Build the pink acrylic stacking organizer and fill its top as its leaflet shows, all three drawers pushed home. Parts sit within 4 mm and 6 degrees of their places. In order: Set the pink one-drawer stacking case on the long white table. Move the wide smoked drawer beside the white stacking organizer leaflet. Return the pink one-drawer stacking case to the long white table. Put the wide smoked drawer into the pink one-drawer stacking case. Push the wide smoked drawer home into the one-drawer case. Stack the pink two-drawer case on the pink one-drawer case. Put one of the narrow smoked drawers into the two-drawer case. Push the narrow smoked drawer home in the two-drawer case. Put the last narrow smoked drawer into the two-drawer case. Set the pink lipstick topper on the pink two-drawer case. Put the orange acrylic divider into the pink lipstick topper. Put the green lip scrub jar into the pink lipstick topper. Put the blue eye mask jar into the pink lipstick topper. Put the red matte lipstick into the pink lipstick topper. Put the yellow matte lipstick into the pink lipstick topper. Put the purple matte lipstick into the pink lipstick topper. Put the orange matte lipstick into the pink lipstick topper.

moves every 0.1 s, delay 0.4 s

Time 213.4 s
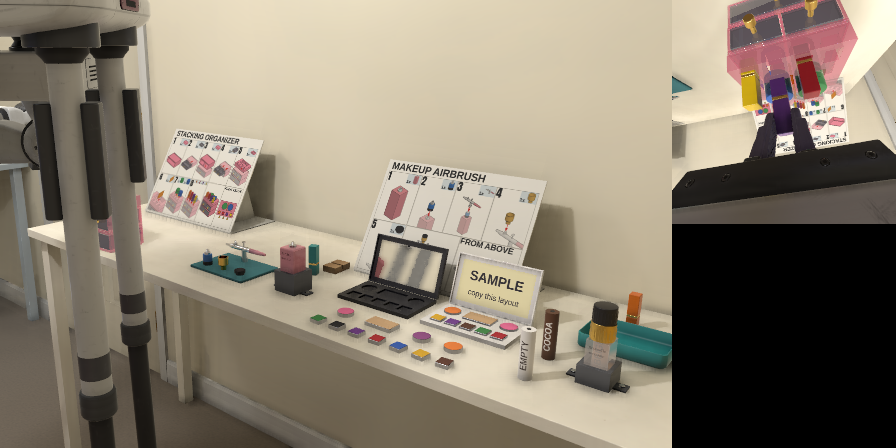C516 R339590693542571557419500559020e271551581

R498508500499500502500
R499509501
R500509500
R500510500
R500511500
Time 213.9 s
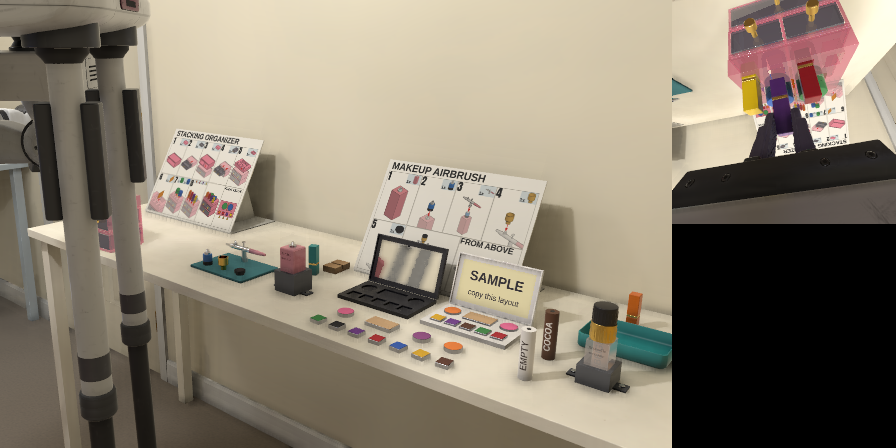C516 R339591693541572557419500559020e271550582

R500512500
R500511500
R500507500
R500502500
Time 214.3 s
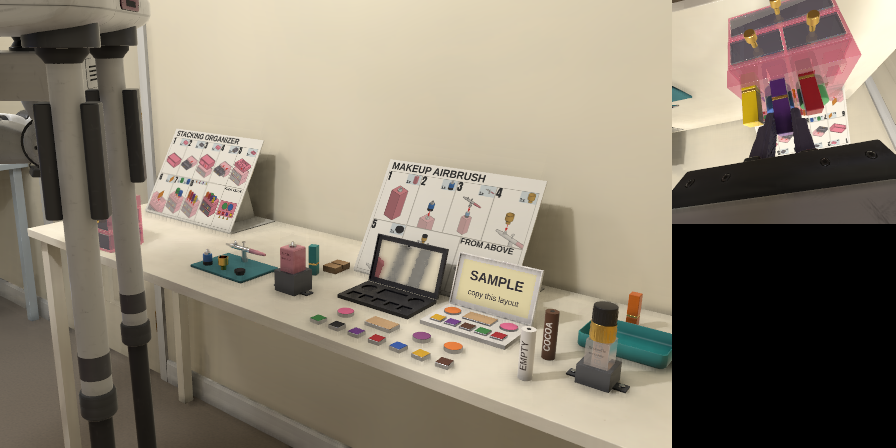C516 R339596694540572557419499559020e271552582

hold
hold
R500500500500500500510
R500500500500500500508
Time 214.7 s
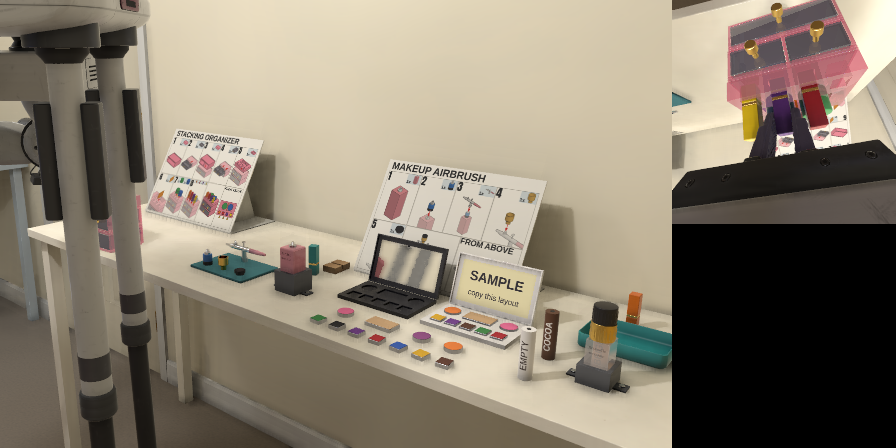C516 R339600694540572557419499559020e271554582

hold
hold
hold
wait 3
R495492494
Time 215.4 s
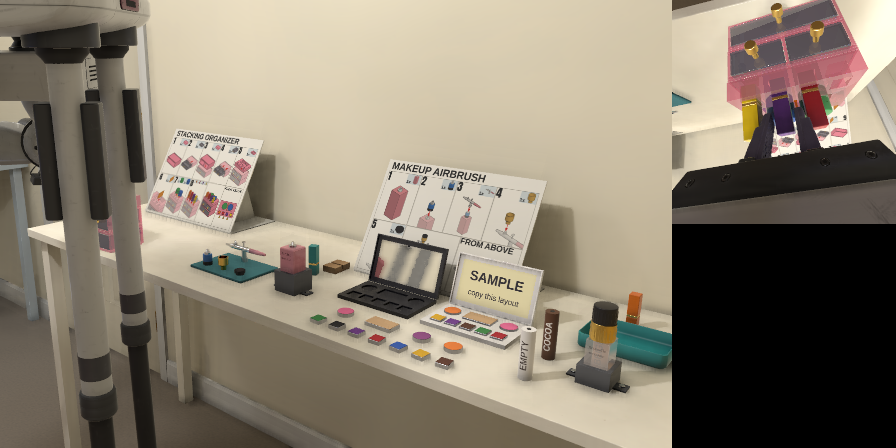C516 R339600694540572557419499559028e271554582

R490483487
R488477483
R488475483
R492476489
R497480495
R499488499
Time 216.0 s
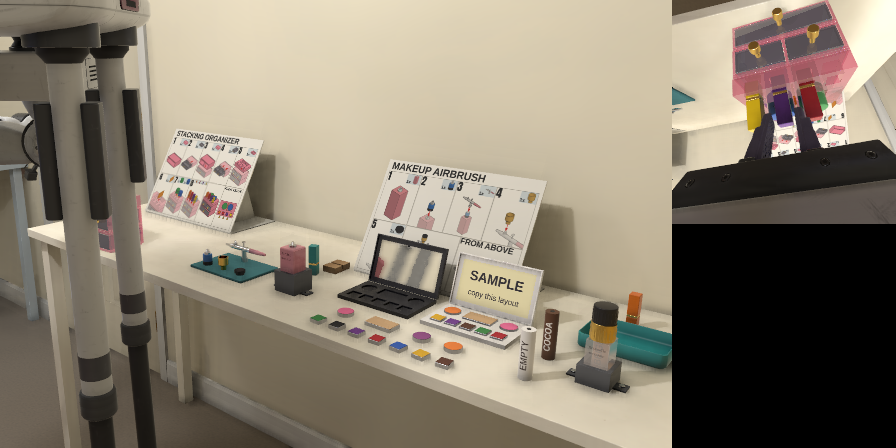C516 R335593689540572557419499558028e271551575

hold
hold
hold
B500499500
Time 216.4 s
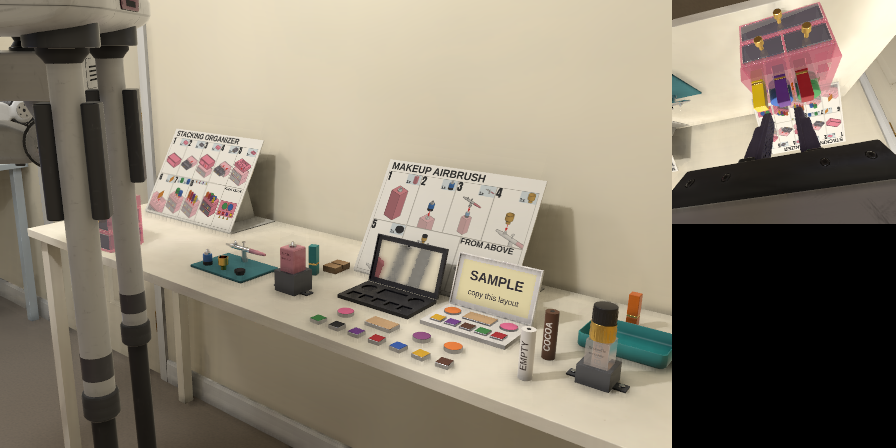C516 R333585686540572557419499559028e272548571

B498497499
B497493497
B495489496
B493485495
B492482494
